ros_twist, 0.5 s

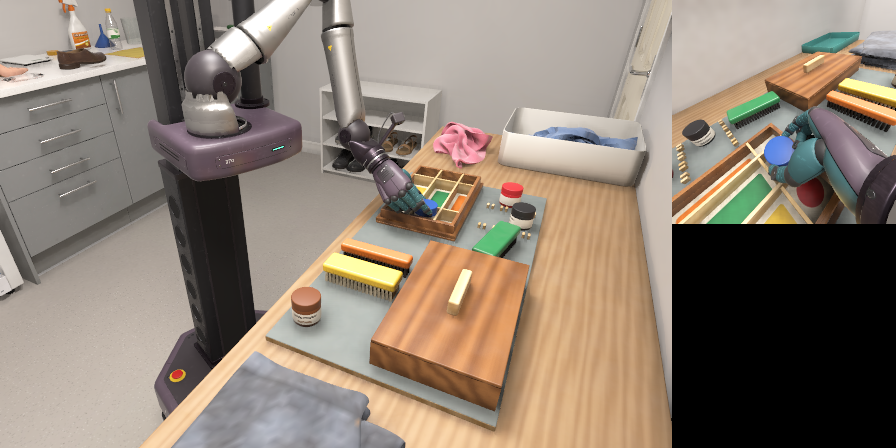R 388 332 868, 44 56 -70, 80 -60 2, 30, tips 15 14 124, 15 75 125, 6 43 72, -10 40 64, -21 40 58. Base. Camera 963 -409 1359, -66 55 -51, 64 77 0

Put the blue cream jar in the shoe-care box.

twist: {linear: {x: -0.006, y: 0.002, z: 0.003}, angular: {x: 0.00, y: 0.00, z: 0.00}}
gripper: {position: 0.014}
thumb: {thumb_x: 0.000, thumb_y: 0.006, thumb_z: -0.002}
index: {index_x: 0.001, index_y: -0.007, index_z: -0.002}
middle: {middle_x: 0.000, middle_y: 0.000, middle_z: -0.008}
ring: {ring_x: 0.000, ring_y: 0.001, ring_z: -0.007}
little: {little_x: 0.000, little_y: 0.000, little_z: -0.007}
cmd_vel: {linear: {x: 0.000, y: 0.000}, angular: {z: 0.000}}
